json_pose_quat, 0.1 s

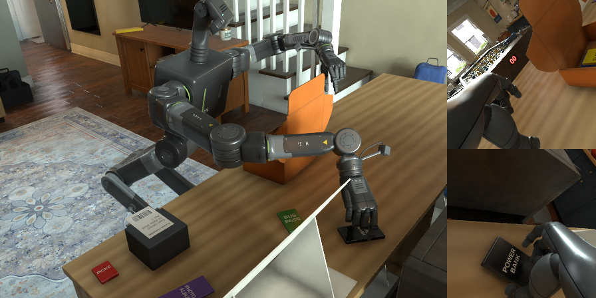R 738 -306 25, 0 -1 -100, 61 -79 1, 44, tips 15 6 121, 15 87 122, 6 44 74, -10 40 66, -21 39 59. L 488 263 172, 21 -26 -94, -59 74 -34, 49, tips 15 -3 125, 15 -90 125, 6 -44 74, -10 -40 66, -22 -39 59. Base. Camera 860 -1185 728, -45 76 -48, 88 48 -6
{"right": {"position": [0.738, -0.306, 0.025], "rotation": [0.006, 0.947, 0.321, -0.001], "gripper": 0.044, "thumb": [0.015, 0.006, 0.121], "index": [0.015, 0.087, 0.122], "middle": [0.006, 0.044, 0.074], "ring": [-0.010, 0.040, 0.066], "little": [-0.021, 0.039, 0.059]}, "left": {"position": [0.488, 0.263, 0.172], "rotation": [0.057, -0.325, 0.930, -0.162], "gripper": 0.049, "thumb": [0.015, -0.003, 0.125], "index": [0.015, -0.090, 0.125], "middle": [0.006, -0.044, 0.074], "ring": [-0.010, -0.040, 0.066], "little": [-0.022, -0.039, 0.059]}, "base": [0.000, 0.000, 0.000]}

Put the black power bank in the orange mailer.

{"right": {"position": [0.738, -0.306, 0.013], "gripper": 0.045, "thumb": [0.014, 0.006, 0.121], "little": [-0.020, 0.039, 0.060]}, "left": {"ring": [-0.010, -0.040, 0.067], "little": [-0.021, -0.039, 0.060]}}
